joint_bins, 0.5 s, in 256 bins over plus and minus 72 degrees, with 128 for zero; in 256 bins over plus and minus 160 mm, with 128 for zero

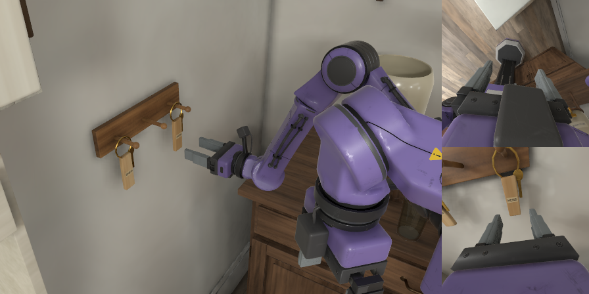R joints 153 37 -39 115 -30 82 152, 459 -672 1088, 71 -71 0, -71 -71 0, 58. L joints 154 2 56 73 15 -114 90, 424 -27 1297, 0 0 -100, 0 -100 0, 94. Torso joints 791. Camera 626 251 1702, -21 -81 -54, -97 24 1

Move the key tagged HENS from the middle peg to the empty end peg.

131 123 124 142 123 139 125 157 128 128 128 128 128 128 128 255 128
